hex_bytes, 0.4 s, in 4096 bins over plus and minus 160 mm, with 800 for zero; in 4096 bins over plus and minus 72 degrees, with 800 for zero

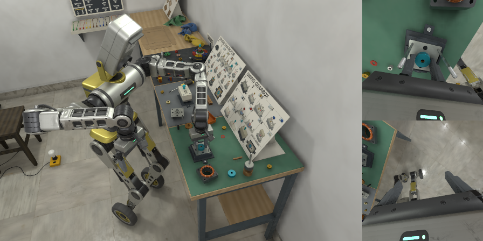R -217 762 644, 0 100 0, -50 0 -87, 110. L 53 1003 908, 0 100 0, -96 0 -26, 36. Base. Camera 1055, -3 67 74, 100 5 0

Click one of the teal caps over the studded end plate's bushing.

8008008008008008000008027FF86A800800800FEE800800800
